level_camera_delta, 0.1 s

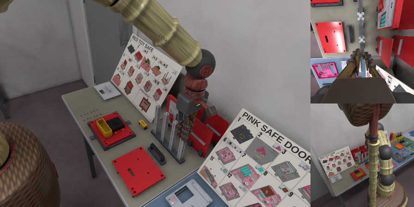R 144 554 516, 1 100 0, 81 0 58, 15. Base. Camera 1514, 4 63 77, 100 -7 0

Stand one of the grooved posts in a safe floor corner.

R494471500501500500485 B500500500
